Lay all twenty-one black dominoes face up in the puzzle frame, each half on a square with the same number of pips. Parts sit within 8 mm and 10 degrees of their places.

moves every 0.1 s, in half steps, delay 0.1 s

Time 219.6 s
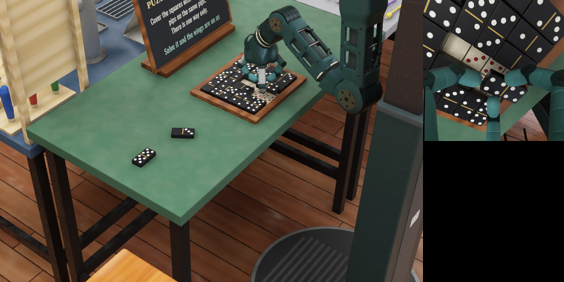C540 R535779653509599505582496443034t500475636i521512637m478513637e586743594

R500506504495508494500
R500510502
R500514500500502500500
R498512504
R497508508
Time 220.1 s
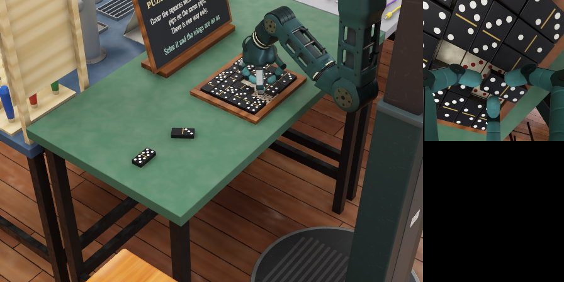C540 R535782654511599503579492440034t500475636i521512637m478513637e585743595

R497506506
R500508502
R504508500
R508506499
hold
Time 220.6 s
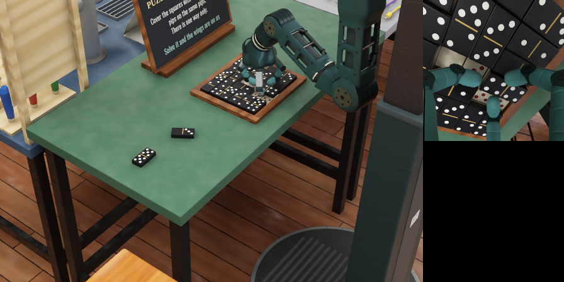C540 R535784654511599503579493440034t500475636i521512637m478513637e585743595

hold
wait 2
Ri497498498m503498499
Rt500497500i500500499m500500499
Rt500495500i504503499m496502499
Rt500494500i506503499m495503499
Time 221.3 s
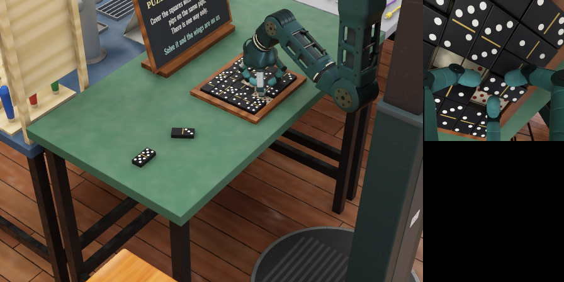C540 R536784654511599503579493440037t500472636i522513637m477513636e585743595

hold
hold
R500496500
R500488500
R493476493500492500500
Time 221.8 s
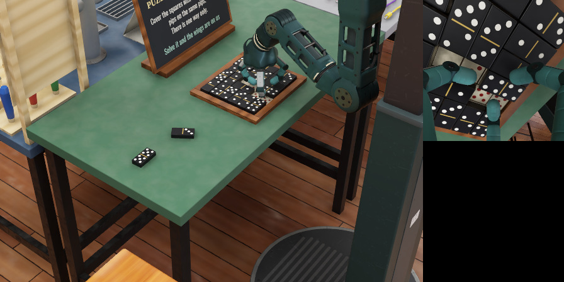C540 R536783654511599503579493440047t500468636i527516636m473516636e585743595

R480464482500478502500
R457460461498462504500
R428464434496446504500
R408472416496436504500
R401484411496434504500
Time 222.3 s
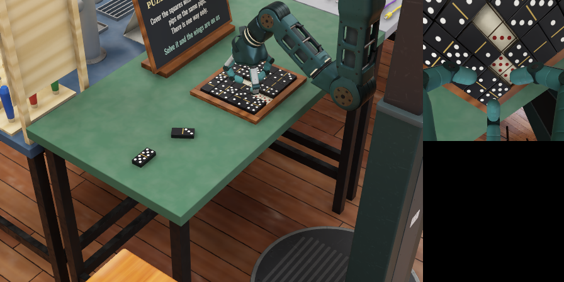C540 R522774641507600506597495474047t500468636i527516636m473516636e583744599

R399492411494436503500
R402496413494440501500
R402498415494442501500
R402500415492442501500
R400500415492442501500
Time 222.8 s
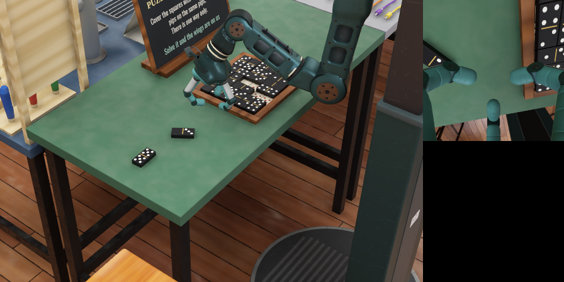C540 R496773617504600505595495530047t500468636i527516636m473516636e568743605

R400500415494442503500
R400500415494442503500
R400500415494442503500
R402502415494442503500
R402502415494442503500
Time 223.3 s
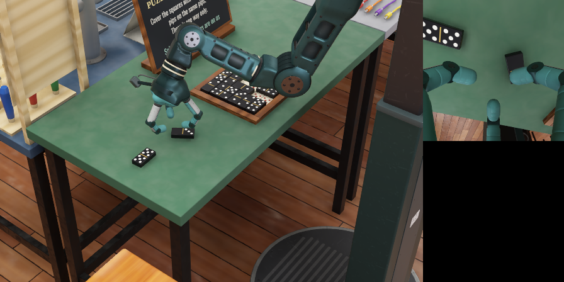C540 R470773594502600502566497575047t500468636i527516636m473516636e543736604

R413502425496450502500
R435502445496462502500
R460504466496476502500
R482502486
hold
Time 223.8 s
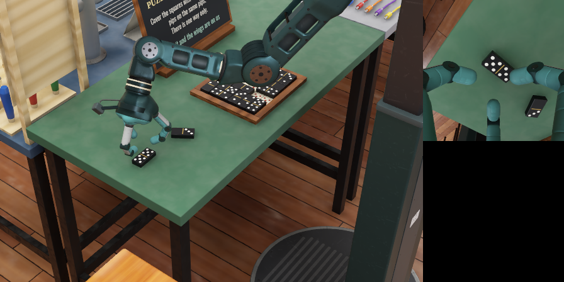C540 R455774581500600500541499591047t500468636i527516636m473516636e527727600

hold
R500500502
hold
hold
hold
R500500502
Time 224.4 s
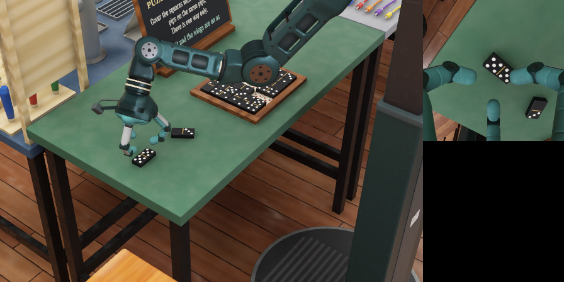C540 R455774581500600500541500591047t500468636i527516636m473516636e527727600

hold
R498500500
hold
R500504500
R502524500
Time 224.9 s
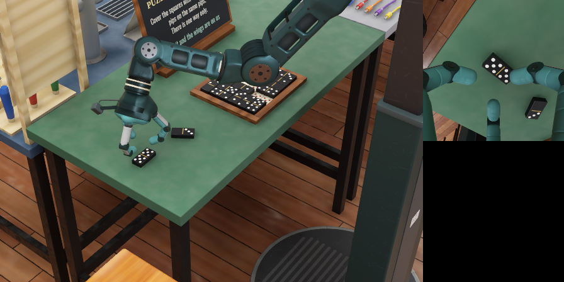C540 R455774581500600500541500591047t500468636i527516636m473516636e527727600

R502546500
R502554500
R500548500
R500532500
R500516500
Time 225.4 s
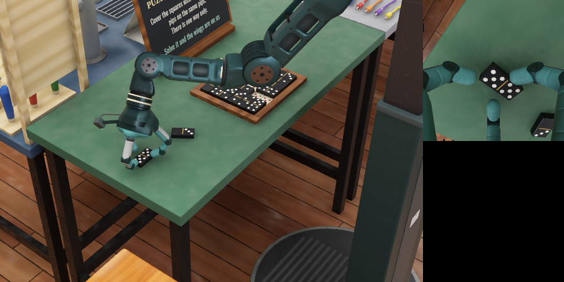C540 R455786581500600500541500591047t500468636i527516636m473516636e528728600

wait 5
R500498498
hold
hold
hold
Rt500505500i495497500m504498500
Rt500510500i491495500m509495500
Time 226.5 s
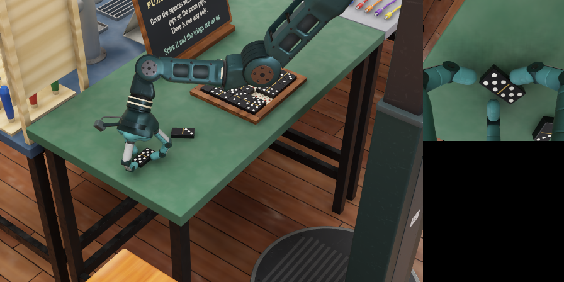C540 R455786581500600500541500591045t500469636i526515636m473515636e528728600

Rt500510500i490494500m510494500
Rt500510500i490494500m510494500
Rt500500501i498499498m501499499
Rt500496500i496498496m503498497
hold
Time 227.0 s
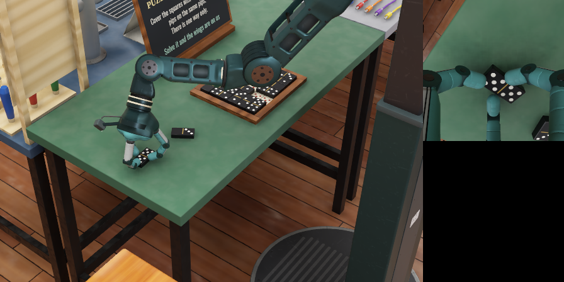C540 R455786581500600500541500591032t500478636i522513638m478513638e528728600

hold
R502494500
R504484502
R506474503
R509464509
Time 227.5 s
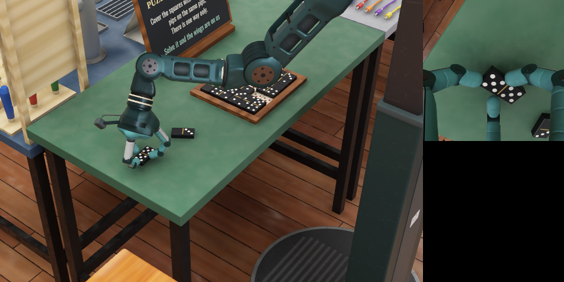C540 R456783581500600500541500591034t500476636i522512637m478513637e529728600

R527456523500514500500
R551448544502536500500
R576452564502552502500
R591464576500558502500
R600480583500562500500
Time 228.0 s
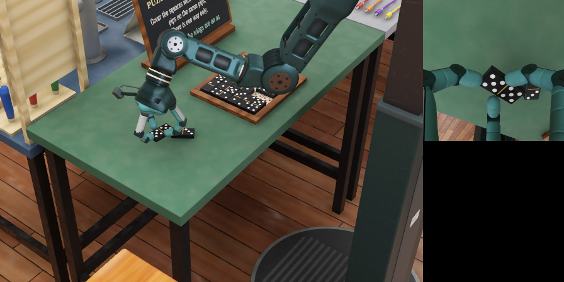C540 R470771594498600501568501573034t500476636i522512637m478513637e545737604

R600492585502564500500
R600498585502564502500
R600500585502564502500
R602500587500564502500
R602502587500562502500
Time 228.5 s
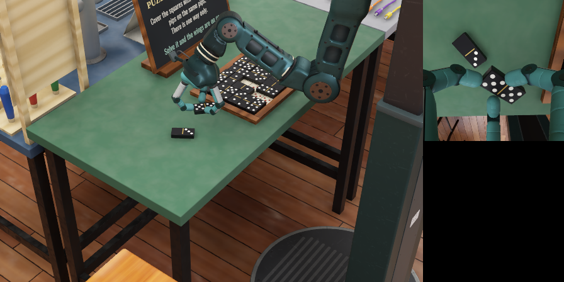C540 R497770617496600501597503522034t500476636i522512637m478513637e572744604

R602504587500562502500
R600506587502564502500
R600514585502564500500
R598524583500562502500
R582532569500554502500
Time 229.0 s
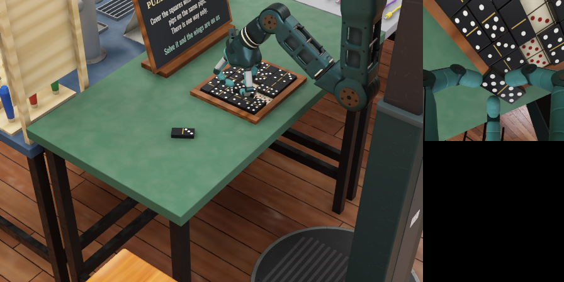C540 R523773640495600503594506466034t500476636i522512637m478513637e589743594

R554538546502540500500
R527532525502524500500
R509516509502510500500
R502506502
hold
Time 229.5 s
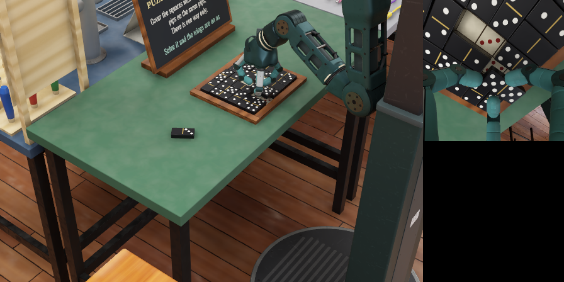C540 R530778647494600504585507448034t500476636i522512637m478513637e591742589

hold
hold
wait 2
R502502500498496502500
R504506500498494502500
R504512500498496502500
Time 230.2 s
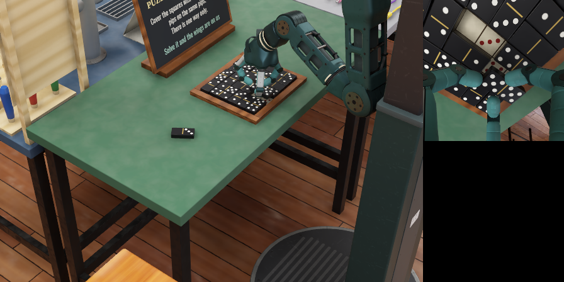C540 R531779647494600503586507450034t500476636i522512637m478513637e591742588

R502514500
R498512502
R494506505
R496506504
R498508502
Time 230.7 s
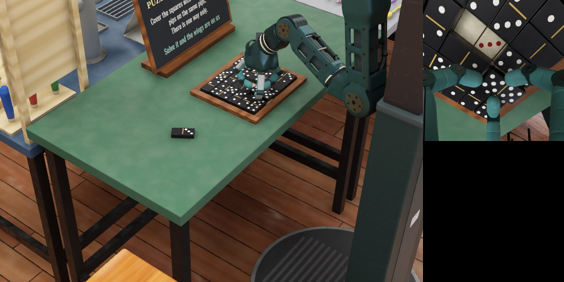C540 R530782648493600503586507450034t500476636i522512637m478513637e590742588

R500508500500502500500
R500504500500504500500
R502502500
R500500500500502500500
hold
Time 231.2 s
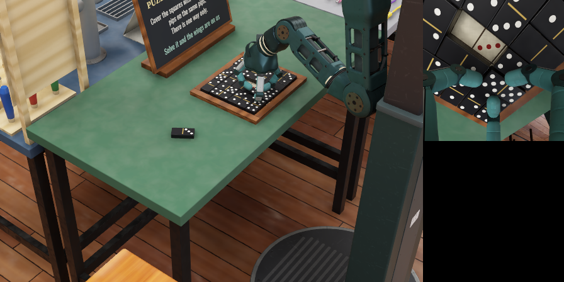C540 R531783648493600503585507448034t500476636i522512637m478513637e591742587

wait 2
Ri497498498m503498498
Rt500498500i499499499m501499499
Rt500495500i503502499m498501499
Rt500494500i505503499m496503499
Ri505503500m495503500
hold
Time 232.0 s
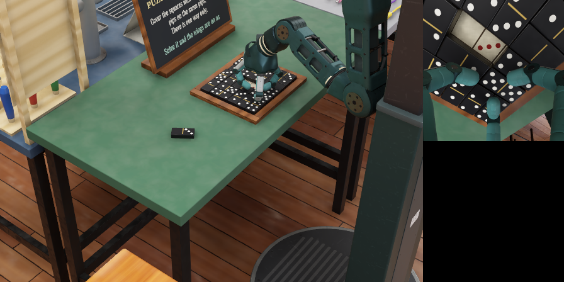C540 R530783648493600503585507448043t500470636i526515636m474515636e591742588

R500498500
R500492500
R498480496500498500500
R483468488500490498500
R461462476500480498500
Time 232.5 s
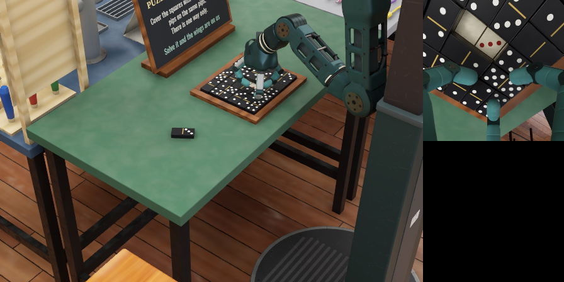C540 R529779646493600503587507451046t500469636i527515636m473516637e590742589

R431468458500468496500
R406478438500462496500
R393490428500460496500
R391498426500460496500
R393500426498460498500
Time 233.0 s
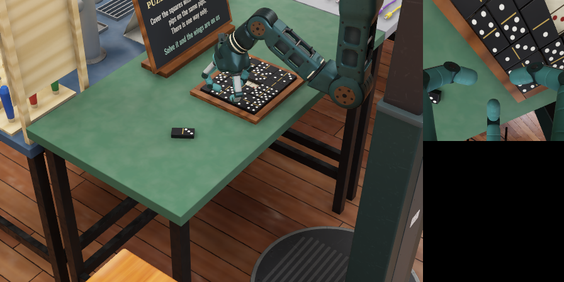C540 R505774630497600502598503482046t500469636i527515636m473516637e580744602

R395500423498462498500
R396500421498466496500
R403500424498470496500
R423498440498478498500
R449498459498486500500
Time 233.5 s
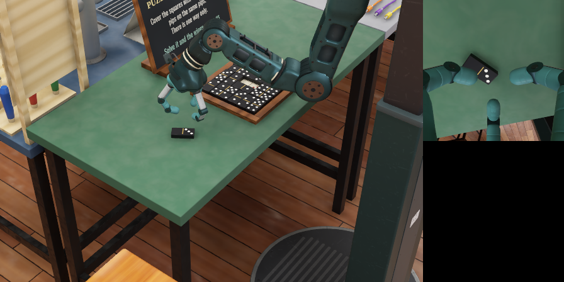C540 R480774610500600501599500511046t500469636i527515636m473516637e558742605

R476500481
R493500495498498500500
hold
hold
hold
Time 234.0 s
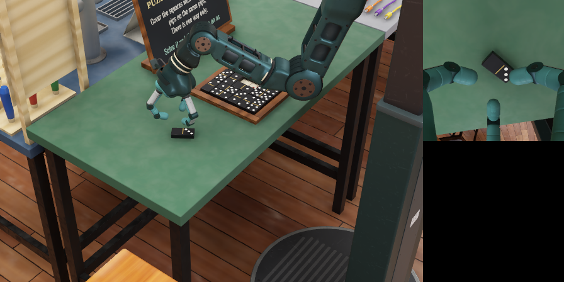C540 R477774608500600500599500514046t500469636i527515636m473516637e555741605

R500504500
R500524500
R500546500
R498554500
R498548500
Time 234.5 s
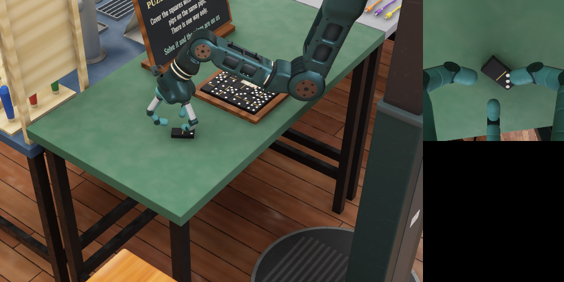C540 R477782608501600500599499514046t500469636i527515636m473516637e557741605

R500532500
R500516500500500502500
hold
hold
hold
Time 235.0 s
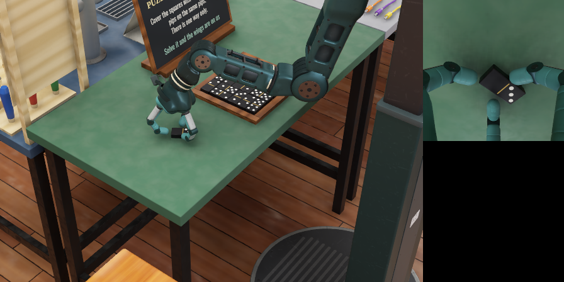C540 R477786608500600500599500514046t500469636i527515636m473516637e559742604

Rt500504501i495497500m505497500
Rt500509501i490494500m510494500
Rt500510500i490494500m511494500
Rt500511500i491495500m510494500
Rt500497499i497498497m502499497
Rt500496498i496498495m503498495
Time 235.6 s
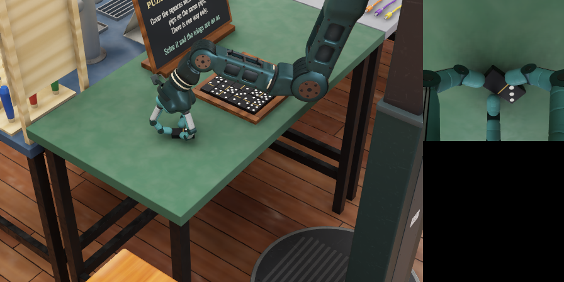C540 R477786608500600500599500514031t500479637i522513639m479512639e558742604

R500496502t500496498
R502484502i497498497m504498497
R504472504
R509464509
R523456530500506500500
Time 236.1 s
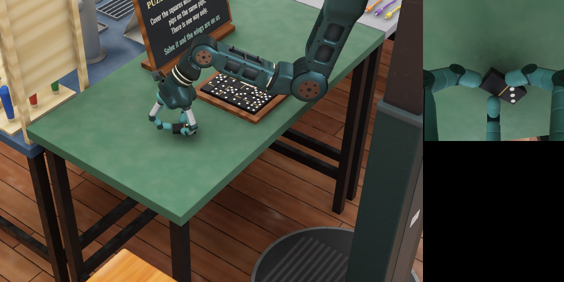C540 R478781609500600500599500514034t500475635i522513637m478513637e558742605

R545448555500518500500
R565454577500528500500
R579472592500534500500
R585488597500536498500
R586496601502536498500
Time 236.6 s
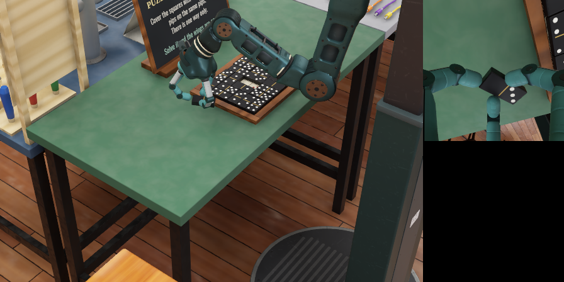C540 R495771629499600499599501490034t500475635i522513637m478513637e568743607

R586500601502536498500
R586504599502536500500
R586510599502536500500
R585520597502536498500
R569530579502532498500
